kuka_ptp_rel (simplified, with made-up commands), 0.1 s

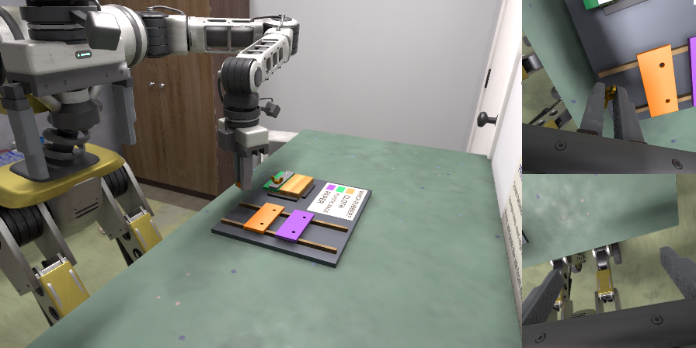R joints 115 57 -93 122 -69 98 -114, 346 -207 242, 0 0 -100, 0 -100 0, 110. L joints 89 38 -99 119 -96 81 -37, 359 112 71, 0 0 -100, 88 -47 0, 11. Torso joints 369. Base. Camera 723 -470 397, -44 80 -41, 87 49 0

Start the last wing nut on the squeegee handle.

R: PTP_REL {A1 -0.06, A2 -0.03, A3 -0.03, A4 -0.07, A5 -0.05, A6 -0.03, A7 -0.05}
L: PTP_REL {A1 -0.46, A2 1.81, A3 0.39, A4 0.30, A5 -0.24, A6 0.23, A7 9.28}
L: GRIP(0.1)
